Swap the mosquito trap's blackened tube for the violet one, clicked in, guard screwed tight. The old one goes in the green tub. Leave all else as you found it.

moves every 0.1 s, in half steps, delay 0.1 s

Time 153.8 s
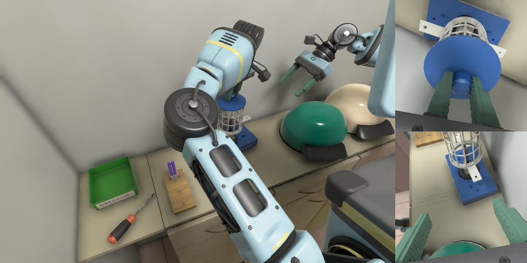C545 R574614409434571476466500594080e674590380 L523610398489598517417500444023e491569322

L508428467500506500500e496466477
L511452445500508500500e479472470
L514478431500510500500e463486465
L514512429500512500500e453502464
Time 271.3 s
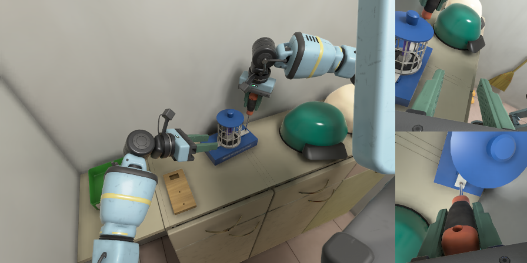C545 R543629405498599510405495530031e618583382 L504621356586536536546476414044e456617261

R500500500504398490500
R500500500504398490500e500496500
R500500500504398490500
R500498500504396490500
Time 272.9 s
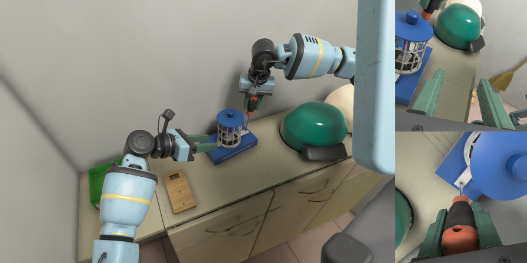C545 R543630405499599510406495534031e618583382 L504621356586536536546476414044e456617261

R500504500496604512500e502494500
R500504500494604509500
R498504500494604509500
R498504500496604510500
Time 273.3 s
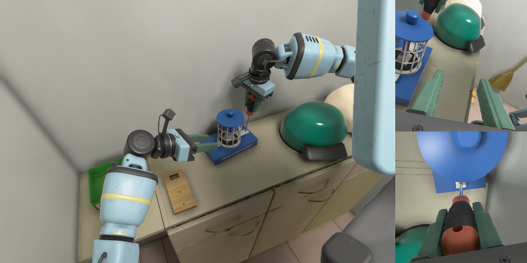C545 R543630405498599510459490590031e618582382 L504621356586536536546476414044e456617261

R500504500496602510500
R500504500496602512500
R500504500496596510500
R498500500497556506500
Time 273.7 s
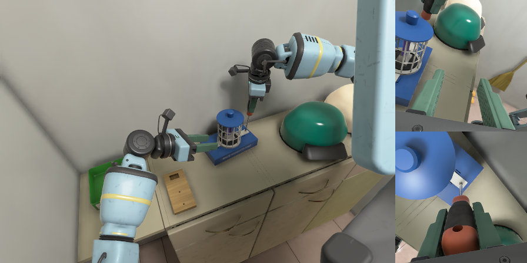C545 R543630405498599510534491594031e618582382 L504621356586536536546476414044e456617261

R498494500500506500500
R500494500501458496500
R500496500503424494500e504492499
R502500500503408492500
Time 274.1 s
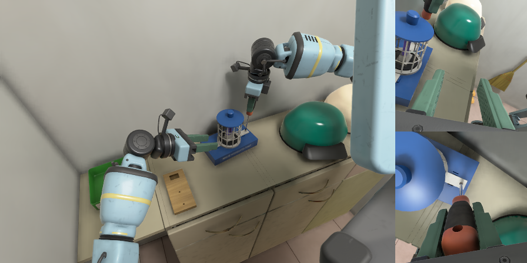C545 R542629405499599510534491594031e618582382 L504621356586536536546476414044e456617261

R500498500504400490500
R500498500504398490500
R500498500504398490500
R500500500504398490500
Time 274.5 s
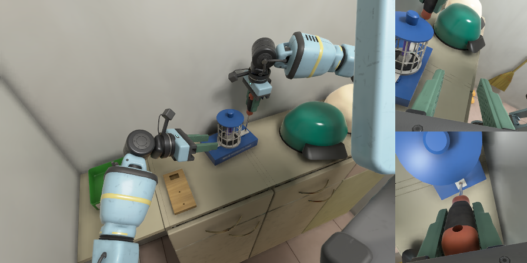C545 R542629405498599510462490592031e618582382 L504621356586536536546476414044e456617261

R500500500504400490500
R500498500504398490500
R500498500504398490500
R500500500504396490500
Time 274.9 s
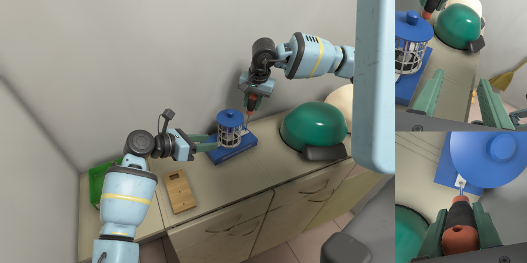C545 R543629405498599510405495530031e618583382 L504621356586536536546476414044e456617261

R500500500504396490500
R500500500504398490500e498496500
R500500500504398490500
R500498500504398490500
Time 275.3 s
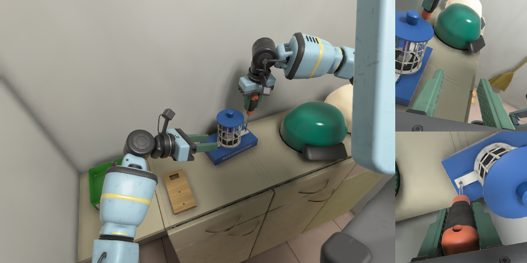C545 R543629406498599510411503454031e618583382 L504621356586536536546476414044e456617261

R500500500504404490500
R500504500501442494500
R500508500500480498500
R500506500
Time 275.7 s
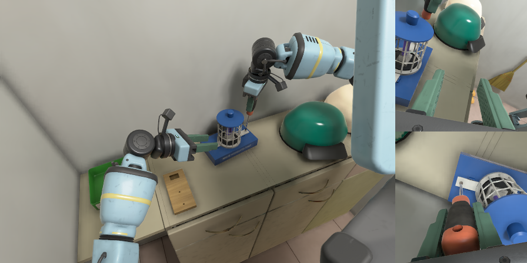C545 R543630406498600510449507414031e618584382 L504621356586536536546476414044e456617261

hold
R500504500
hold
R500504500500508500500
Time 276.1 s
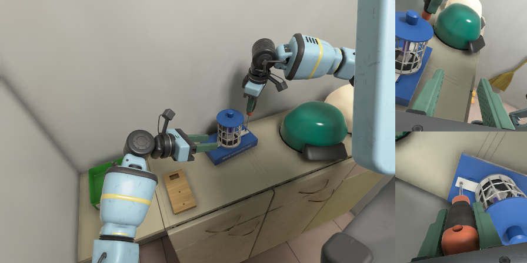C545 R543630405498599510450508414031e618584382 L504621356586536536546476414044e456617261

R500504500497544504500
R500504500497582508500
R500504500496600510500
R500504500496604510500e504496499
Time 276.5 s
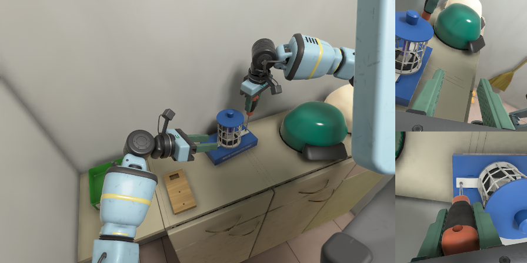C545 R543630405498599510419505441031e618584382 L504621356586536536546476414044e456617261

R500504500496604510500
R500504500496604510500
R500504500496604510500
R500504500494604511500
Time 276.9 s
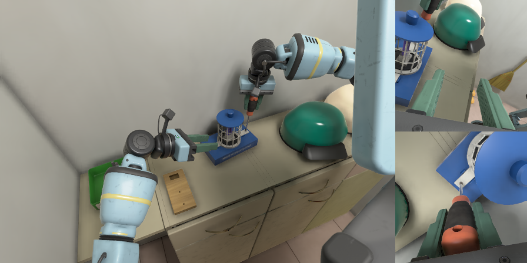C545 R543630405498599511401497516031e618583382 L504621356586536536546476414044e456617261

R500504500494602511500
R500504500496604510500e498496500
R498504500496604510500
R498504500496604510500
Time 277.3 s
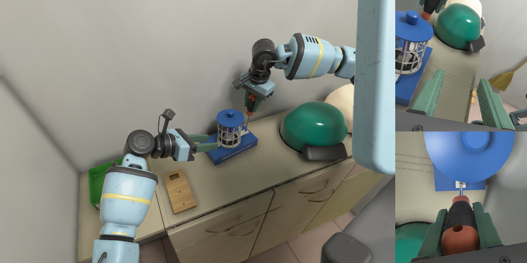C545 R543630405498599510450490586031e618583382 L504621356586536536546476414044e456617261

R500504500496604510500
R500504500496602512500
R500504500496604512500e502496500
R498504500496596510500
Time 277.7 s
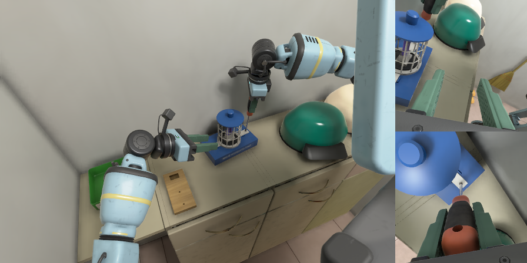C545 R543630405498599510526490596031e619582382 L504621356586536536546476414044e456617261

R498500500497554506500
R498494500498506502500
R500494500501458496500
R500494500503424494500
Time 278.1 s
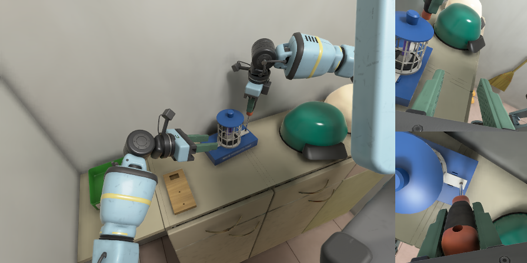C545 R543629405498599510541492591031e618582382 L504621356586536536546476414044e456617261

R500498500503408492500
R500500500504402490500
R500500500504400490500e498498500
R500498500504398490500
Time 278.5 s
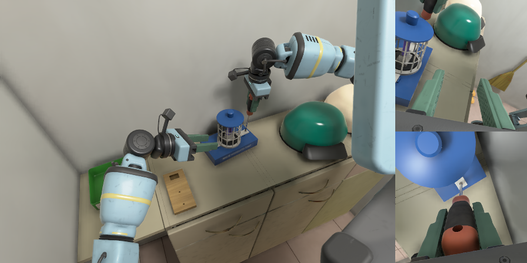C545 R543629405498599510463490592031e618583382 L504621356586536536546476414044e456617261

R500498500504396490500
R500500500504396490500
R500500500504398490500
R502500500504398490500
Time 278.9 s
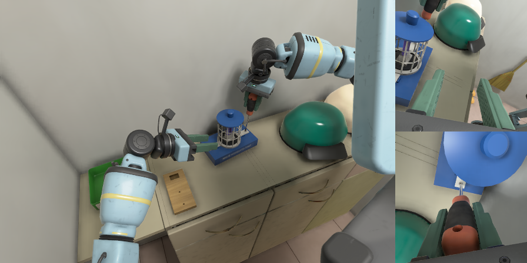C545 R542629405498599510408494538031e618583382 L504621356586536536546476414044e456617261

R502500500504398490500
R500498500504398490500e498496500
R500498500504398490500
R498500500504398490500
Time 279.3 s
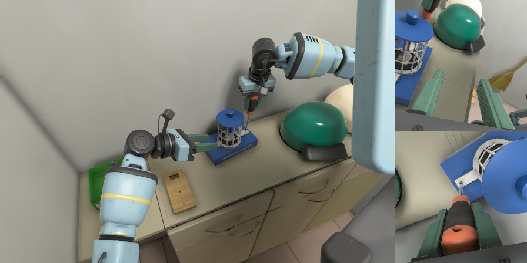C545 R543629405498599510404501472031e619583382 L504621356586536536546476414044e456617261

R500500500504398490500
R500500500504404490500
R500504500501440494500
R500508500500486498500
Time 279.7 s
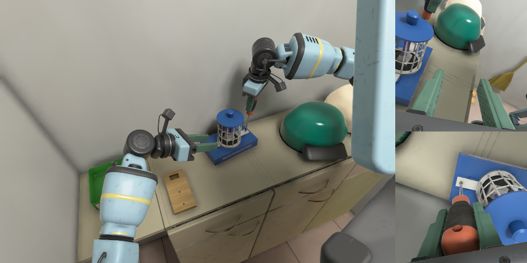C545 R543630406498600510449507415031e618584382 L504621356586536536546476414044e456617261

R500506500499540504500
R500504500497582508500
R500504500496600510500e500496500
R500504500496604510500
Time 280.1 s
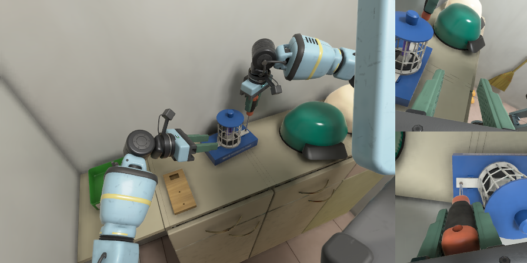C545 R543630405498599510414504449031e618584382 L504621356586536536546476414044e456617261

R500504500496604510500
R500504500496604510500
R500504500496604510500
R500504500496604510500
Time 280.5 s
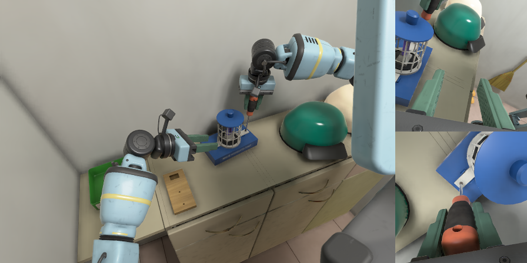C545 R543630405498599510403496525031e618584382 L504621356586536536546476414044e456617261

R500504500496604510500e502494498
R500504500496602510500
R500504500496604510500
R500504500494604509500
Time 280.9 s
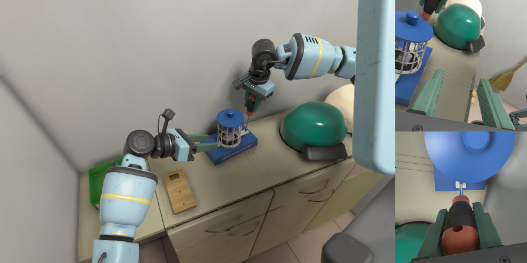C545 R543630405499599510441491581031e618583382 L504621356586536536546476414044e456617261

R500504500494602509500
R500504500496602510500
R500504498496602510500
R500504500496594510500
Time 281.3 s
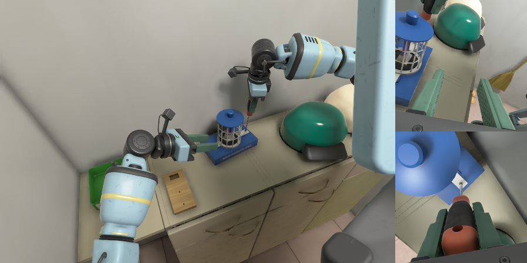C545 R543630405499599510516490598031e618583382 L504621356586536536546476414044e456617261

R500500500497554506500e502490498
R498494500498506500500
R498494500501460496500
R500496500503424494500
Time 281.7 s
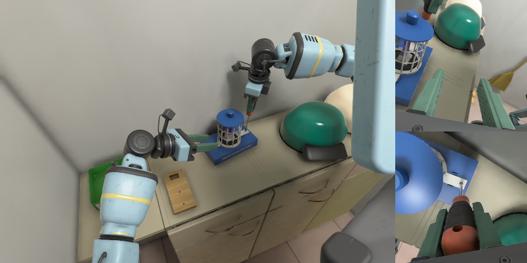C545 R542629405499600510535491593031e618581382 L504621356586536536546476414044e456617261

R502498500503406492500
R502498500504402490500
R500500500504398490500
R500500500504396490500
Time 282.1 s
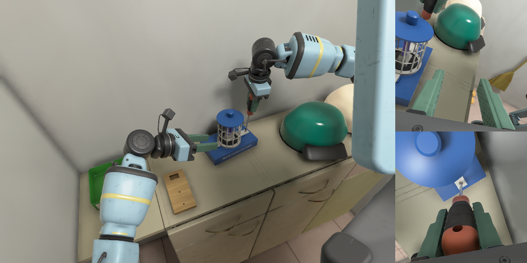C545 R543629405498599510462490592031e618583382 L504621356586536536546476414044e456617261

R500498500504398490500
R500498500504398490500
R500500500504398490500
R500500500504398490500
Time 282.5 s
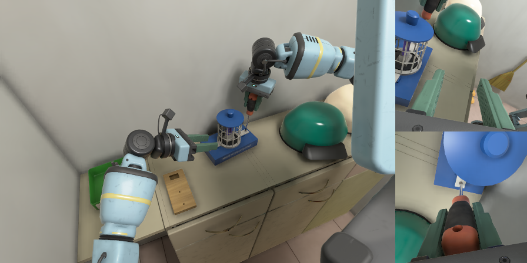C545 R543629405498599510412494547031e618583382 L504621356586536536546476414044e456617261

R500500500504398490500e500496500
R500498500504398490500
R500498500504398490500
R500498500504396490500
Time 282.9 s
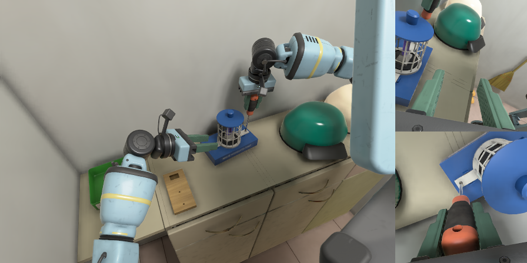C545 R543629405498599510407502462031e618584382 L504621356586536536546476414044e456617261

R500500500504398490500
R500500500504406490500
R500504500501440494500
R500508500
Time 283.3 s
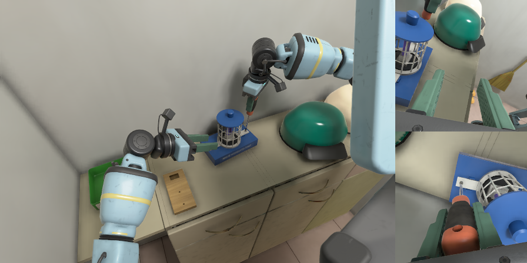C545 R543630406498600510449507415031e618585382 L504621356586536536546476414044e456617261

R500506500
R500504500500500500500
hold
hold
R500504500499544504500
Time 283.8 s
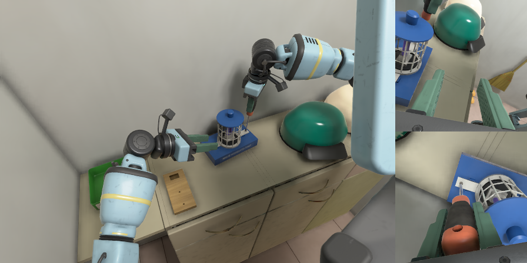C545 R543630405498599510450508414031e618585382 L504621356586536536546476414044e456617261

R500504500497588508500
R500504500496602510500e502494498
R500504500496604510500
R500504500496604510500
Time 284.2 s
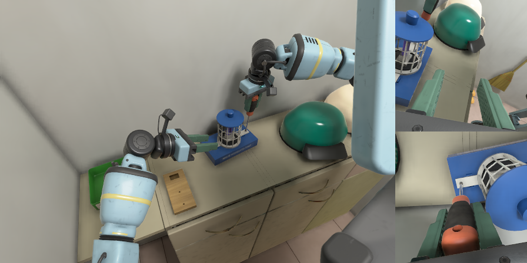C545 R543630405498599510405502468031e618584382 L504621356586536536546476414044e456617261

R500504500496604510500
R500504500496602510500
R500504500494602509500
R500504500494604509500
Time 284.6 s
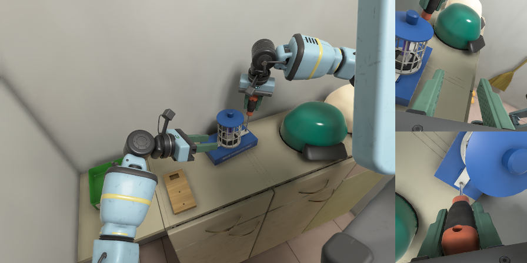C545 R543630405498599510410494543031e618584382 L504621356586536536546476414044e456617261

R500504500496604510500e500498500
R500504498496602510500
R500504500496602510500
R500504500496602510500
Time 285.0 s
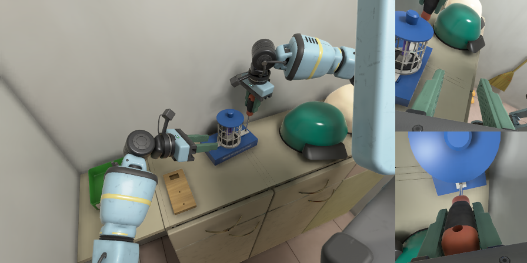C545 R543630405498599510467490594031e618583382 L504621356586536536546476414044e456617261

R500504500496604510500e502492498
R500504500496604510500
R498504500496596510500
R498500500497554506500
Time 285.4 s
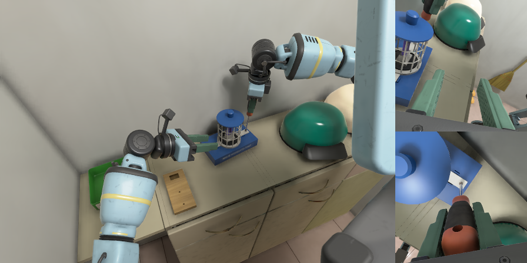C545 R543630405498599510534491594031e618582382 L504621356586536536546476414044e456617261

R500494500498506502500
R500494500501458496500
R500494500503424494500
R500498500503408492500
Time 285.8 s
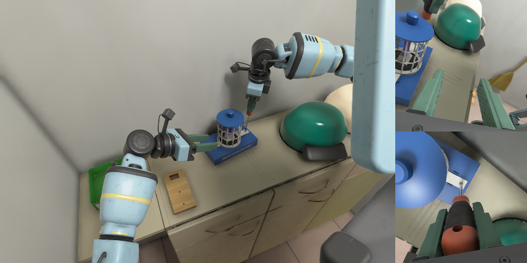C545 R542629405498599510518490598031e618582382 L504621356586536536546476414044e456617261

R500500500504402490500
R500500500504398490500
R500498500504396490500
R500498500504398490500
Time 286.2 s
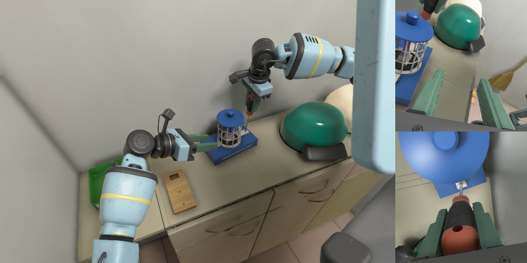C545 R543629405498599510445491583031e618583382 L504621356586536536546476414044e456617261

R500500500504398490500e498498500
R500500500504398490500
R500498500504398490500
R500500500504396490500
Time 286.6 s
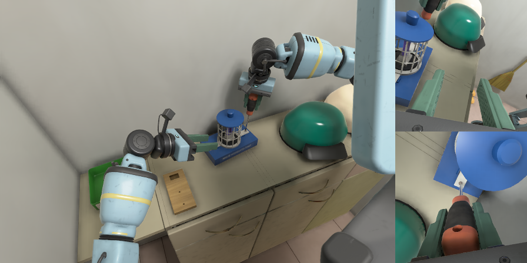C545 R543629405498599510402496520031e618584382 L504621356586536536546476414044e456617261

R500500500504398490500
R500500500504398490500
R500498500504398490500
R500498500504398490500e498496500
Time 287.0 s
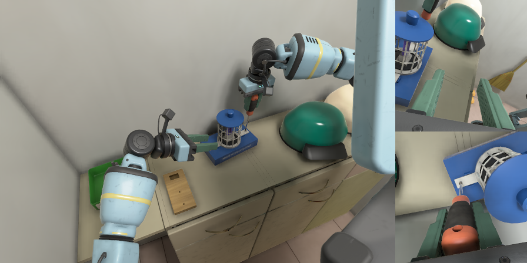C545 R542629405498599510416504445031e618585382 L504621356586536536546476414044e456617261

R500500500504404490500
R500504500503440494500
R500508500500488498500
R500506500497540504500
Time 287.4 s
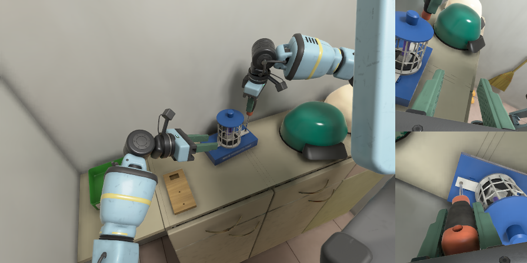C545 R543630405498599510449508414031e618584382 L504621356586536536546476414044e456617261

R500506500497582508500
R500506500496600510500
R500506500496604510500
R500506500496606510500
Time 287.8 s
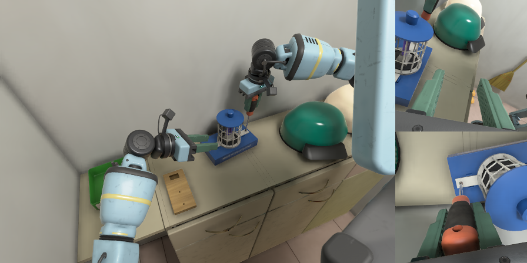C545 R543630405498599510406502467031e618585382 L504621356586536536546476414044e456617261

R500506500496604510500e504496499
R500506500496604512500
R500506500494604511500
R500506500494604509500
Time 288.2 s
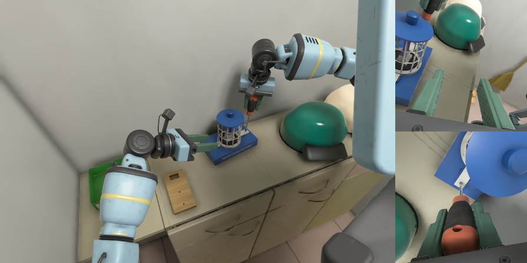C545 R543630405498599510410494543031e618584382 L504621356586536536546476414044e456617261

R500506500496606510500
R500506500496606510500
R500506500496604512500
R500506500494604511500e500496500
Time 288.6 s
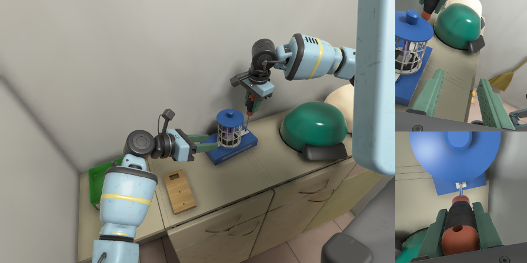C545 R543630405498599510458490590031e618584382 L504621356586536536546476414044e456617261

R498506500494604509500
R498506500496606510500
R498506500496596510500
R500502500497556506500
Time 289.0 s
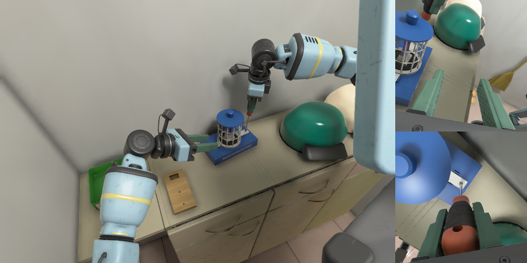C545 R543630405499599510541491591031e618583382 L504621356586536536546476414044e456617261

R500496500498506502500
R500496500501460496500
R500496500503426494500
R498498500503408492500
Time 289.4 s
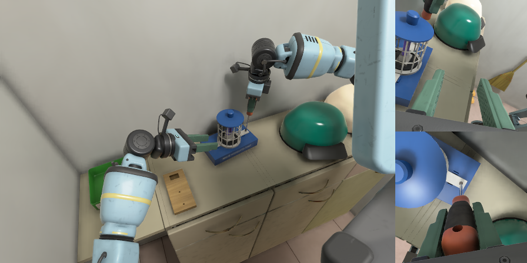C545 R543629405499599510527491596031e618583382 L504621356586536536546476414044e456617261

R500500500504402490500
R500500500504398490500
R500500500504396490500e502496500
R500498500504398490500
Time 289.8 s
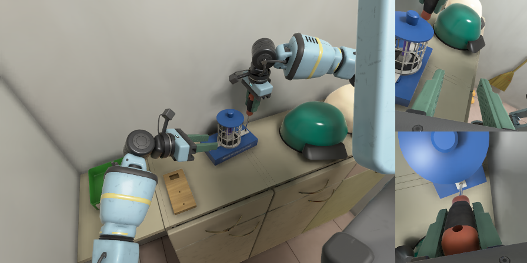C545 R542629405498599510445491583031e618583382 L504621356586536536546476414044e456617261

R500498498504398490500
R500496500504398490500
R502502500504398490500
R500500500504396490500
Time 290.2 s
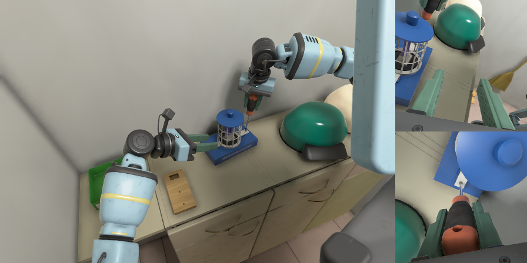C545 R543629405498599510402496520031e618584382 L504621356586536536546476414044e456617261

R500500500504398490500
R500500500504398490500
R500500500504398490500e496496499
R500498500504398490500
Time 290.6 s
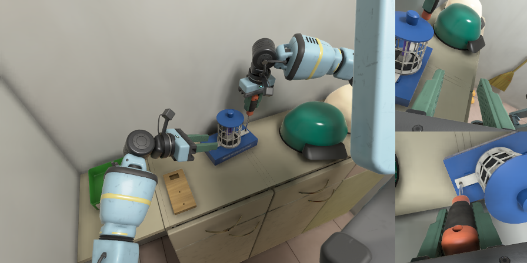C545 R543630405498599510412503453031e618585382 L504621356586536536546476414044e456617261

R500498500504404490500
R500506500501440494500
R500508500500480498500
R500506500
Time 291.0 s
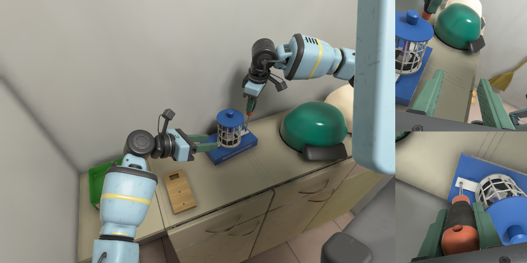C545 R543630405498599510450508414031e618585382 L504621356586536536546476414044e456617261

R500506500500500500500
hold
hold
R500506500497544504500
R500506500497588508500
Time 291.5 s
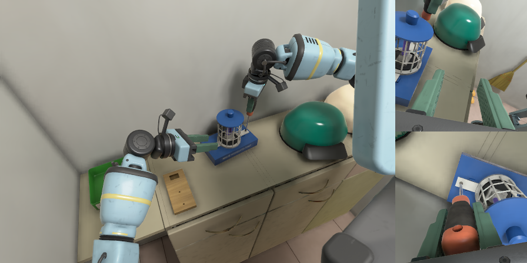C545 R543630405498599510446508416031e618585382 L504621356586536536546476414044e456617261

R500506500496602510500
R500506500496604510500
R500504500494604509500
R500504500494604511500e502496500
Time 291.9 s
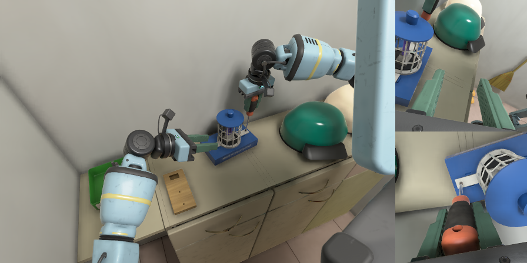C545 R542630405499599510403501477031e618585382 L504621356586536536546476414044e456617261

R500504500496604510500
R500506498496604510500
R500506500496604510500
R500504500494604511500
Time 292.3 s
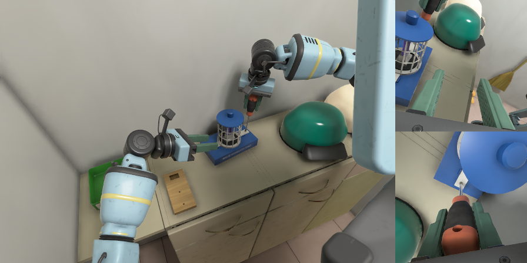C545 R543630405498599511410494543031e618584382 L504621356586536536546476414044e456617261

R500504500494604511500
R498506500496604510500
R498506500496604510500e502494498
R498504500496604510500
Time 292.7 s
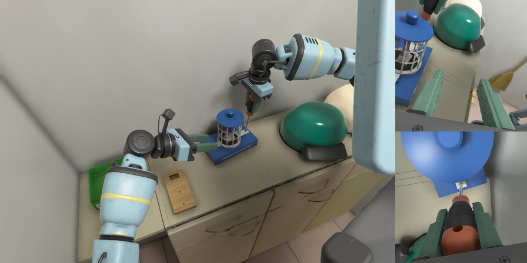C545 R543630405499599510477490597031e618583382 L504621356586536536546476414044e456617261

R500504500496604512500
R500504500496596510500
R500500500497556506500
R498496500498506502500
